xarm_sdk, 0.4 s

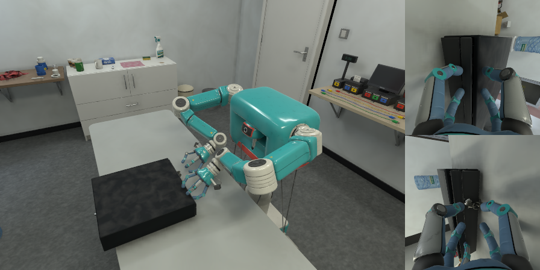R 436 -75 64, 89 4 -46, -35 70 -62, 44, tips 0 -29 123, 28 0 123, 0 29 123, -28 0 123. L 501 108 81, 82 3 -57, 38 72 59, 50, tips 0 32 123, 32 0 123, 0 -32 123, -31 0 123. Base. Camera 780 798 824, -37 -77 -52, -90 43 2
right.set_servo_cartesian([435.9, -74.6, 63.9, -126.5, 39.4, -112.6])
right.set_gripper_position(296)
right.move_thumb(0.0, -28.7, 123.5)
right.move_index(28.4, 0.0, 123.3)
right.move_middle(0.0, 28.6, 123.0)
right.move_ring(-28.1, 0.0, 122.9)
left.set_servo_cartesian([500.9, 107.8, 81.1, 134.1, 35.3, 121.6])
left.set_gripper_position(336)
left.move_thumb(0.0, 31.5, 123.4)
left.move_index(31.9, 0.0, 122.9)
left.move_middle(0.0, -31.7, 123.4)
left.move_ring(-31.4, 0.0, 123.2)
base.move(0.0, 0.0, 0.0)

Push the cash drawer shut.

right.set_servo_cartesian([436.6, -74.6, 63.5, -126.5, 39.4, -112.6])
right.set_gripper_position(295)
right.move_index(28.7, 0.0, 123.4)
right.move_middle(0.0, 28.9, 123.1)
right.move_ring(-28.4, 0.0, 123.0)
left.set_servo_cartesian([497.9, 107.3, 81.1, 134.1, 35.4, 121.7])
left.move_thumb(0.0, 31.6, 123.4)
left.move_index(32.0, 0.0, 122.9)
left.move_middle(0.0, -31.7, 122.7)
left.move_ring(-31.3, 0.0, 123.7)
